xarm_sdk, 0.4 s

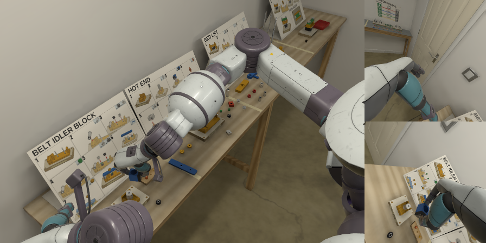R 732 -52 169, 9 -32 -94, 96 27 0, 20, tips 22 30 153, 22 86 155, 8 56 79. L 698 343 425, 66 -44 -62, -41 -89 19, 119, tips 21 13 152, 30 -130 154, 6 -130 154. Base. Camera 294 543 1017, 31 -69 -65, -91 -41 0
right.set_servo_cartesian([732.1, -51.7, 169.4, -179.8, 19.4, 105.5])
right.set_gripper_position(142)
right.move_thumb(21.7, 30.2, 153.0)
right.move_index(22.5, 85.5, 154.6)
right.move_middle(8.4, 55.6, 78.7)
left.set_servo_cartesian([697.6, 342.9, 424.6, 162.8, -49.9, -11.7])
left.set_gripper_position(850)
left.move_thumb(21.4, 13.5, 151.9)
left.move_index(29.9, -129.6, 153.6)
left.move_middle(5.8, -130.1, 154.5)
base.move(0.0, 0.0, 0.0)

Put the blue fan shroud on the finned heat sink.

right.set_servo_cartesian([749.7, -33.9, 129.1, -179.8, 19.9, 82.0])
right.set_gripper_position(31)
right.move_thumb(22.4, 40.4, 151.0)
right.move_index(24.4, 75.0, 152.4)
right.move_middle(8.4, 55.7, 78.7)
left.set_servo_cartesian([697.4, 343.2, 424.4, 162.7, -50.0, -11.7])
base.move(0.0, -0.1, 0.0)
